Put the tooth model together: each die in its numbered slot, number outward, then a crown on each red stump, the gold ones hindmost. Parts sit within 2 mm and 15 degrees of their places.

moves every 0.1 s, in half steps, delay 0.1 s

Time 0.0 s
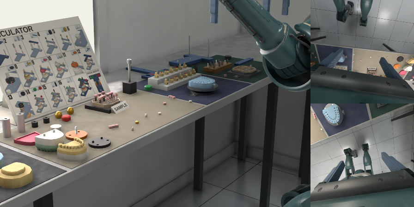C518 R602569690500600500569500572110e670526719 L552563634500600500432500427110e535524562

hold
B503498500
B509493499
B519486498
B528479497
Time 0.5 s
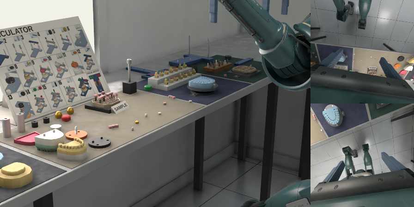C518 R602568692500600500569500572110e670526721 L552563636500600500432500427110e534524564

B537473497
B542469497
B546466496
B548465496
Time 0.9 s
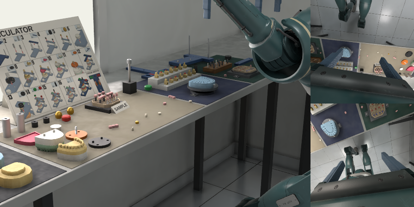C518 R599569712500600500570500572110e667526738 L549563657500600500431500427110e531524582

B548465496
B545467496
B539471496
B533476497
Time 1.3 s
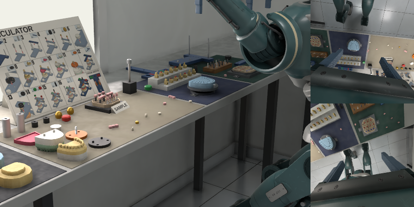C518 R596569737500600500571500571110e665526762 L545563682500600500430500428110e526524608

B525482498
B516488498
hold
hold
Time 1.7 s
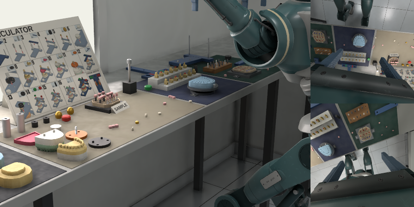C518 R594569749500600499571500570110e663527776 L543563694500600500430500429110e523524623

hold
hold
hold
hold
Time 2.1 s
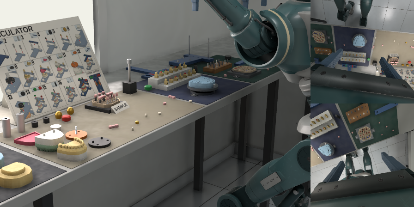C518 R595569748500600500571500570110e663527776 L543563693500600500430500429110e523524623

hold
L499514514
L499530532
L499548552
L498560564
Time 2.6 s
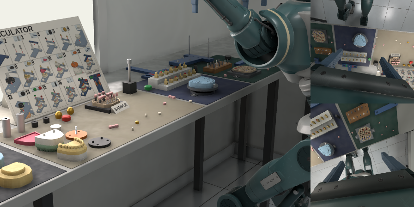C518 R595569748500600500571500570110e663526776 L543566696500600500430500429110e523524625

L497566570e496500564
L498562566
L499546552
L499532536
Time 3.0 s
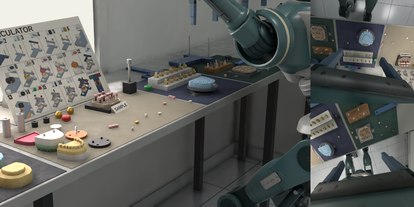C518 R595569748500600500571500570110e663526776 L543579710500600499430499429110e522524638

L500516518
hold
hold
hold
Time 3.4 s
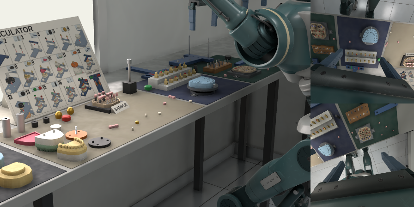C518 R595569748500600500571500570110e663526776 L543583715500600500430499429110e521525643

hold
hold
L500498498
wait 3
L496506504500492500460
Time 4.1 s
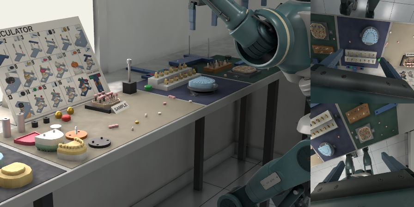C518 R595569748500600500571500570110e663526776 L543583715500600500430500429110e521525643

L491510509500484500460
L489516515500476500460
L486520519500472500460
L484526521500466500460e504498516
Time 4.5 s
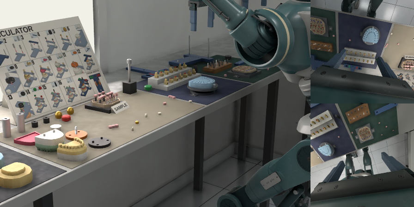C518 R595569748500600500571500570110e663526776 L541584716500600500437500422088e521525644

L482528522500462500460e506496519
L482526522500460500460e506498519
L482526522500460500460
L482526522500462500500
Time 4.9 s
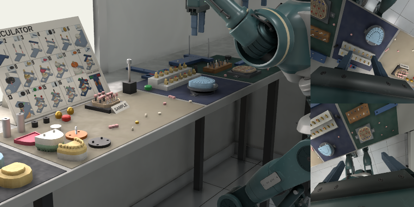C518 R595569748500600500571500570110e663526776 L538590721500600500460500408052e522525648

L482526524502462500500
L480528524502462500500
L480528524500460500500
L482526522500460500500e508500525
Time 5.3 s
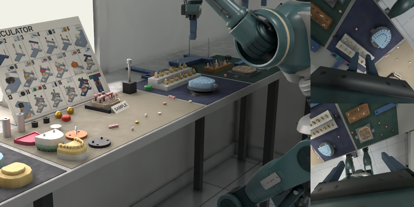C518 R595569748500600500571500570110e663527776 L534596726500600500487500401021e522526653

L484526523500462500500
L482526522500462500500
L480528522500462500500e490522523
L480526522502462500500e488524521
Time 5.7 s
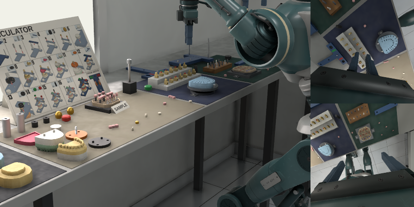C518 R595569748500600500571500570110e663526776 L530601730500600500516500401021e523527658

L482528522500460500500e494520522
L484526525500462500500e492524523
L482526524500462500500e490526523
L480526522500460500500e494522522
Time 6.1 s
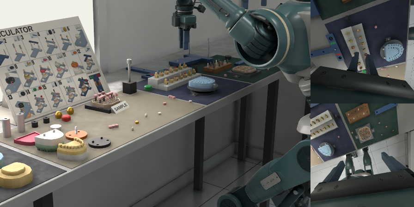C518 R595569748500600500571500570110e663527776 L526607735500600500543500410021e521532663

L482528522500460502500e494524522
L484526523502462500500e492528519
L484524521502464500500e494522518
L484526517500466500500
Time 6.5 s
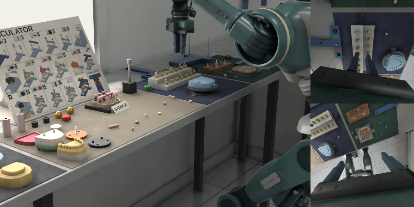C518 R595569748500600500571500570110e663527776 L522613740500600500567500425021e520537667

L489530515500472500500
L491534509500484500500e495524514
L493534505e487530507
L498522502e488522503
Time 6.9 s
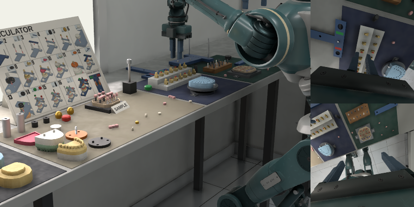C518 R595569748500600500571500570110e663527776 L520619743500600500580500440021e519542671

L500508502
hold
hold
L502512498
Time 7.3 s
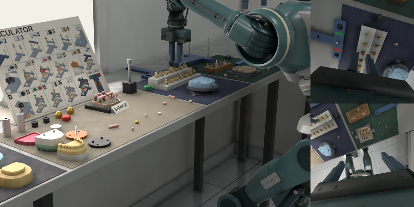C518 R595569748500600500571500570110e663526776 L519622743500600500580500440021e518544671

L504522496498500502500
L504528496
L502526500
L500524500
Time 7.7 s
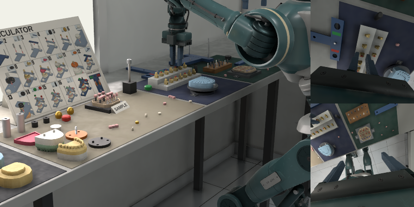C518 R595569748500600500571500570110e663526776 L520625743499600499580500440021e518546672

L500522500
L500514500
hold
hold
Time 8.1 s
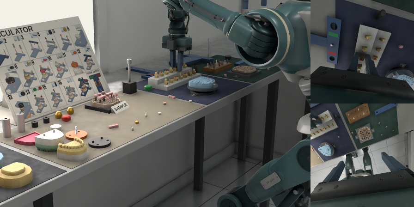C518 R595569748500600500571500570110e663526776 L520630743499600499580500440021e517548673

L500498500500500500488
hold
hold
hold
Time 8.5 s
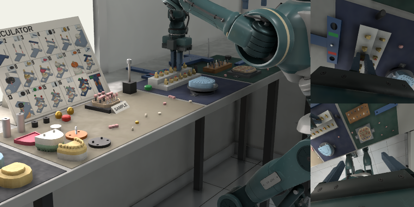C518 R595569748500600500571500570110e663526776 L520630743499600499580500440013e517548673

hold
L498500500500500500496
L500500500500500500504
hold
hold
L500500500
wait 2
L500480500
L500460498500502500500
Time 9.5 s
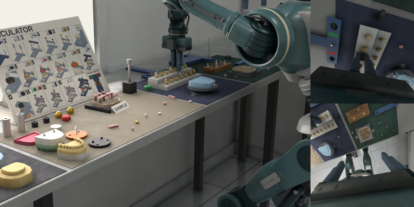C518 R595569748500600500571500570110e663526776 L520629743499600499580500440013e517548673

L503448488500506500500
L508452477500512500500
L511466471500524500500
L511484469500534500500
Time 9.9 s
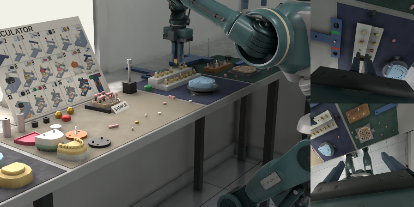C518 R595569748500600500571500570110e663526776 L521619740499600500576501435014e517543669

L511496465498538500500
L514498461498540500500e491492465
L514498455500540500500e490490461
L514498455500540498500e488494459
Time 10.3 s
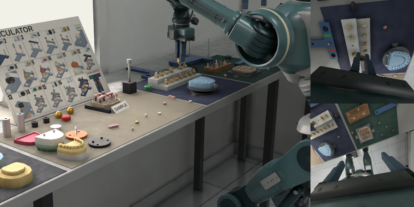C518 R595569748500600500571500570110e663527776 L524618732499600499555500416013e515541662

L514496457500540498500
L514498457498538500500
L514498457498538500500
L514498455500540500500
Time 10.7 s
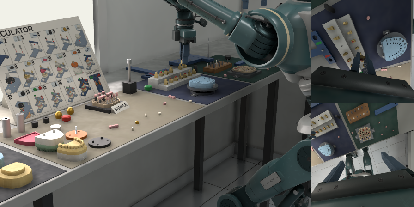C518 R595569748500600500571500570110e663526776 L527618723499600499529500404013e512540654

L514496457500538500500
L514496457500538500500
L514498457498540500500
L514498457498540500500e495500463
